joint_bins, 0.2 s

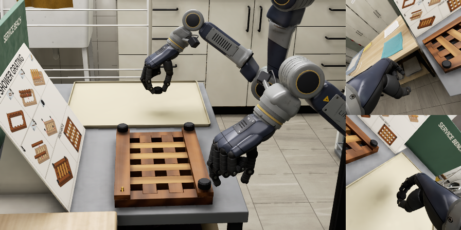R joints 61 15 -28 110 26 -90 -26, 430 -364 954, 0 0 -100, 100 4 0, 22, tips 15 28 124, 24 65 125, 6 66 125, -10 41 57, -22 41 51. L joints 79 34 -63 122 36 -94 6, 420 310 1023, 0 0 -100, -100 0 0, 25, tips 14 -19 125, 15 -75 126, 7 -44 74, -10 -40 66, -21 -39 60. Torso joints 657. Base. Camera 733 1140 1545, -21 -89 -41, -98 22 2

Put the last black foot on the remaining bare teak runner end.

128 128 128 129 127 128 128 20 128 128 128 128 128 128 128 128 128 128 129 127 128 128 128 129 128 128 128 129 128 127 65 128 128 128 128 128 128 128 128 128 128 128 128 128 128 128 128 127 132 126
